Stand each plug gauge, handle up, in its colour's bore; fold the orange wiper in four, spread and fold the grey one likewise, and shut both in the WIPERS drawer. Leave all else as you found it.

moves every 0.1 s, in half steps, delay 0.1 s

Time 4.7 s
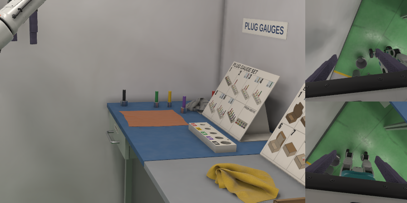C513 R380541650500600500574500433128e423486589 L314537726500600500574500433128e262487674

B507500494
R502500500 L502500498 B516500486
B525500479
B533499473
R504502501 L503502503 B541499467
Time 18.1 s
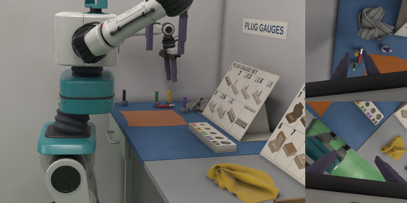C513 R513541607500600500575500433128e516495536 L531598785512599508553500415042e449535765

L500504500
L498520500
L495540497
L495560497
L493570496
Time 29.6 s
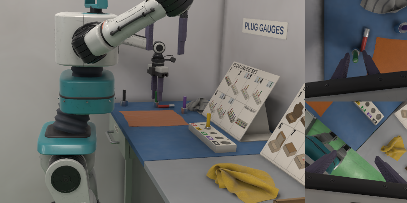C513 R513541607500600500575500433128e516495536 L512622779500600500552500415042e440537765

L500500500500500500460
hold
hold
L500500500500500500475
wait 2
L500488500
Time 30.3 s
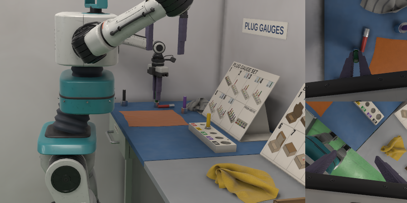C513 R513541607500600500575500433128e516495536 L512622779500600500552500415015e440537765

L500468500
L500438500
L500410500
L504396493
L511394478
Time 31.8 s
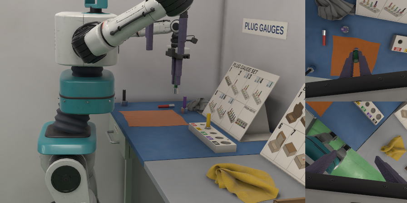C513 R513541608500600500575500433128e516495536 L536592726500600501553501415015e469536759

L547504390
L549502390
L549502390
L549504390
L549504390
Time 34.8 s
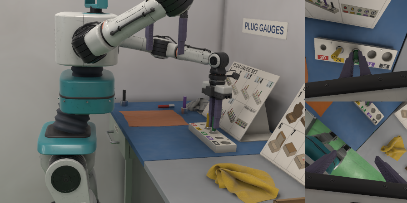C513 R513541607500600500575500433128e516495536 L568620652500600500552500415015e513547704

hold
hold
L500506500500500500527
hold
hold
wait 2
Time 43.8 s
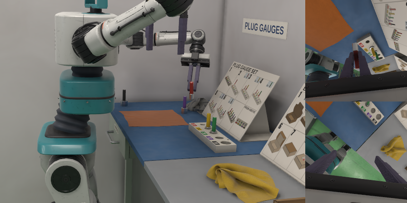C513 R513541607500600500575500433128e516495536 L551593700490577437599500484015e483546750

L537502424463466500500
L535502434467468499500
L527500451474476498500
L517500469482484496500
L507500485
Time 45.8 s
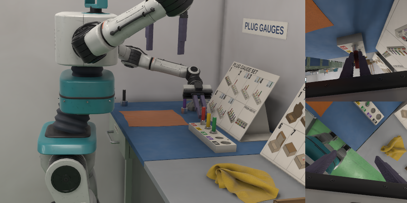C513 R513541607500600500575500433128e516495536 L560618682511554417599500514015e480564745

L500518500
hold
hold
L500504502500500500527
hold
hold
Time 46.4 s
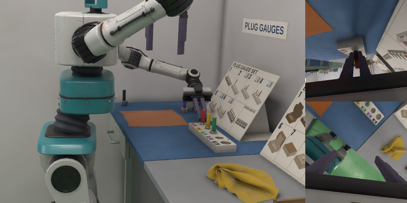C513 R513541607500600500575500433128e516495536 L560620682511553416599500513015e480566744

hold
L500504500
hold
L500496498
L500480500e500484510
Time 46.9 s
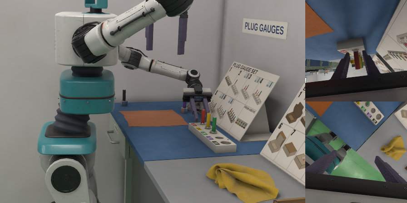C513 R513541607500600500575500433128e516495536 L560620682511554416599500513042e480566744

L500458502
L500434502
L500414500502500500500
L498400510506498501500
L494402527510498502500
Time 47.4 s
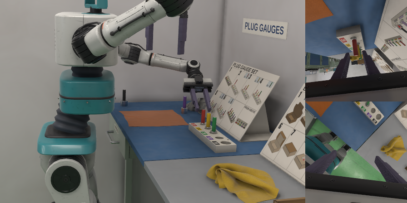C513 R513541607500600500575500433128e516496536 L560604682512555417599500514042e478557750

L488434563523498505500
L481470596539498507500
L477498614547496508500e481444522
L473512621549496509500
L473516623549496509500
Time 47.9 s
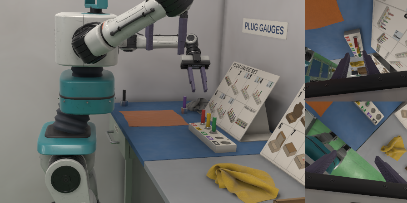C513 R513541607500600500575500433128e516495536 L556593705511578439598500518042e473543756

L475516623549496509500
L475516623549496511500
L475514621549496511500
L477512614545496510500
L478510600541496509500e495482503
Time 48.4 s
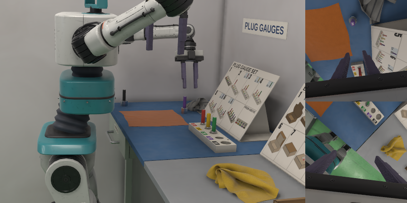C513 R513541607500600500575500433128e516495536 L549596738505598480598500522042e471537758

L483508574531498507500
L490504547521498505500
L495502523
hold
hold
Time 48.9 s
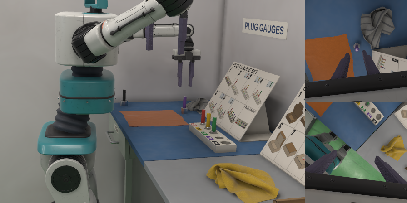C513 R513541607500600500575500433128e516495536 L545598753500600500597500524042e470535759

hold
hold
hold
L500502498
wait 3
L502520500
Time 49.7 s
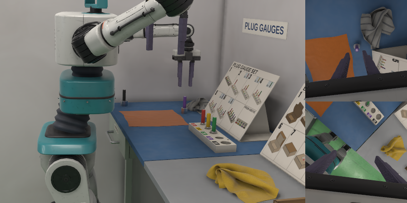C513 R513541607500600500575500433128e516495536 L545598753500600500597500524042e470535759

L504542499
L506560499
L506570499
L504568501
L502560500
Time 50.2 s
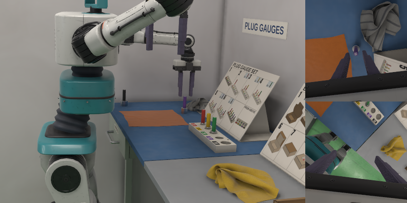C513 R513541607500600500575500433128e516495536 L547614753500600500597500524042e472541757

L500548498
L500536500
L500518500
L500506500
L500500500
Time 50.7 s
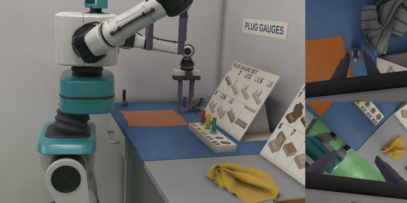C513 R513541607500600500575500433128e516495536 L547622752500600500597500524042e472544757

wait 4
L500498502
hold
hold
hold
L500500500500500500460
L500500500500500500460
L500500500500500500460
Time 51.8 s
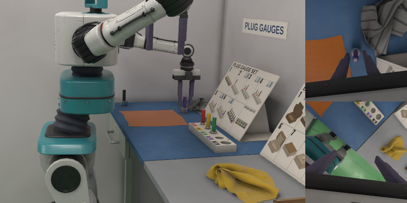C513 R513541607500600500575500433128e516495536 L547621753500600500597500524042e472544757

L500500500500500500466
hold
hold
L500488500
L500468500e497482503
L500436500
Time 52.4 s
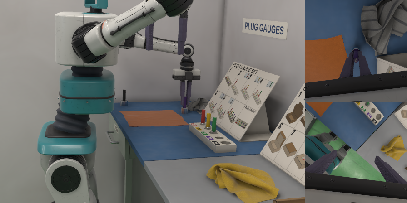C513 R514541608500600500575500433128e516495536 L547620753500600500597500524015e472542757

L500406500
L503392486
L507390467
L514416438
L521456404e541482480
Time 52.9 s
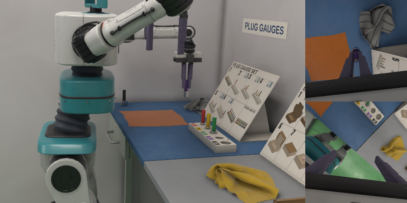C513 R513541608500600500575500433128e516495536 L548594748501600500597499524015e474535757

L526488385e547490474
L527500379
L527504377
L525504377
L527504377
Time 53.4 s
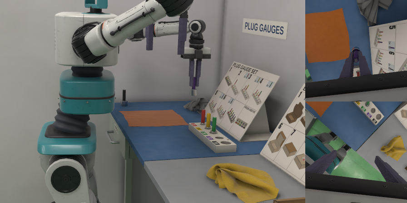C513 R513541608500600500575500433128e516495536 L555592716500600500597500524015e489534747

L527504379e560498442
L527504379e562496432
L527504379e560498425
L527504377e558500416
L527504379e553498411
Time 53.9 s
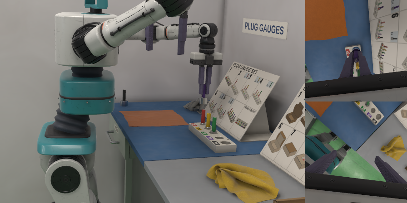C513 R513541607500600500575500433128e516496536 L562593683500600500597500524015e506534727

L525504379
L525504379
L524504382
L524504391
L520502410
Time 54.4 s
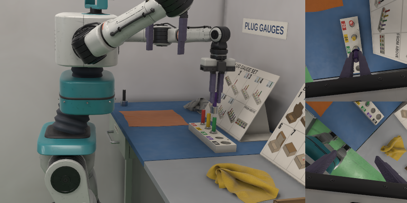C513 R513541607500600500575500433128e516496536 L569595650499600500597500524015e516534699

L514502438
L510500465
L505498487
hold
hold
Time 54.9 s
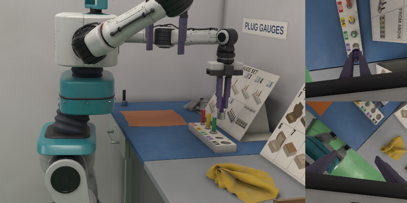C513 R513541607500600500575500433128e516496536 L572595638500600500597500524015e516534689

L500500500
L500510500e503496497
L500526500
L500542500
L500558500
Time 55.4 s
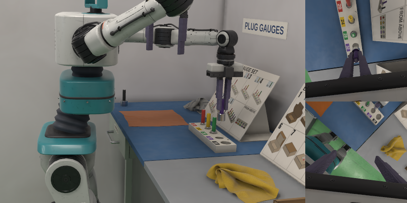C513 R513541607500600500575500433128e516495536 L572599638500600500597500524015e516536689

L500560500
L500556500
L500544500
L500532500
L500524500
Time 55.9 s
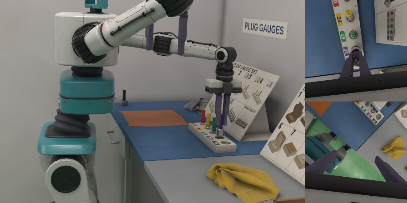C513 R513541607500600500575500433128e516495536 L572614638500600500597500524015e515543688

L500520500
L500522500
L500518500
L502512500
hold
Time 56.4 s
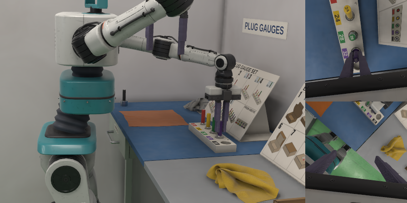C513 R513541607500600500575500433128e516495536 L572619638500600500597500524015e515546687

hold
hold
L500506500500500500527
hold
hold
hold
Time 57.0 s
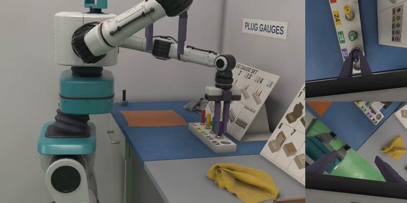C513 R513541607500600500575500433128e516495536 L572620638500600500597500524041e515546687

hold
hold
L500486500
L500466500
L500438500e507462506
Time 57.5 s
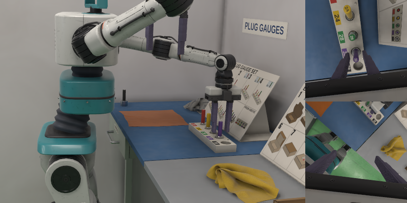C513 R513541607500600500575500433128e516495536 L572617638500600500597500524042e515545687

L500410502
L488400518502502500500
L470410544504506501500
L451436573504508501500
L436472594506512501500e479488614
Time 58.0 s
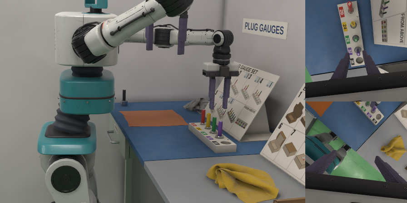C513 R513541607500600500575500433128e516495536 L566594646501600502598499520042e515534701

L428496603505512503500e468500616
L426504604505512503500e459502612
L425506606507514504500
L425506606507514506500
L428506605507512506500
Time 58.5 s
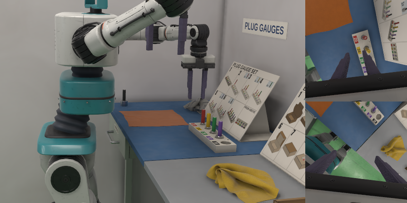C513 R513541607500600500575500433128e516496536 L546594675501600507600498508042e503534731

L428506605507512504500
L425506606507512504500
L425506606507514504500e411496579
L427506607506514501500e402492570
L428506605506512501500
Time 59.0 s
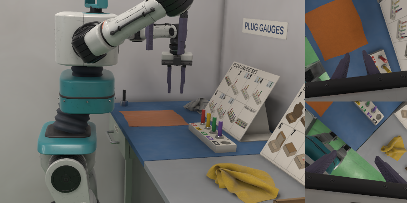C513 R513541608500600500575500433128e516495535 L527595703502599513600499496042e479534754

L428504605508512502500
L428504605508512502500
L426504604508512502500
L428504605508512502500
L429504605506514501500
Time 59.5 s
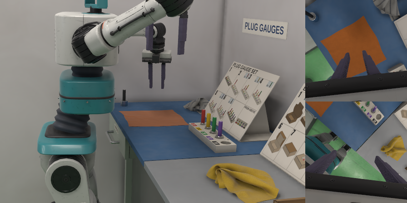C513 R513541607500600500575500433128e516495536 L507596732504598519599499484042e445533765

L429504605506514501500
L428502603508512500500
L430502603508512500500e375492472
L430502603506512499500e381498463
L430502603506512499500
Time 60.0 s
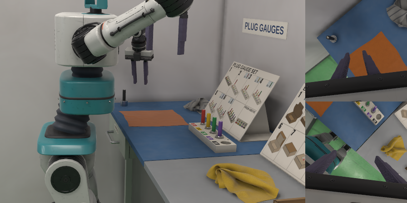C513 R513541607500600500575500433128e516496536 L487597761507597523596500472042e409531759

L433502600506512499500
L436504592506512499500
L448502577506510499500e448500466
L461502555506506499500
L479500532504504499500
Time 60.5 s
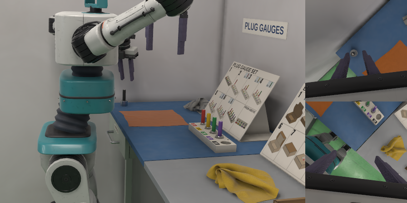C513 R513541608500600500575500433128e516495535 L472597783511596527593500463042e391530749

L491500512
hold
hold
L500518498
L500540498
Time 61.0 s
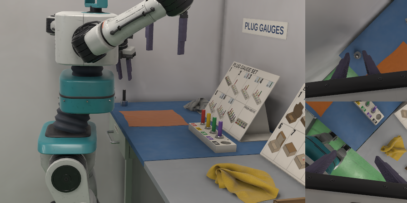C513 R513541607500600500575500433128e516495535 L471599784511595528593500462042e390530748

L500560498
L500572498e507508506
L500568498
L500558498
L500546500
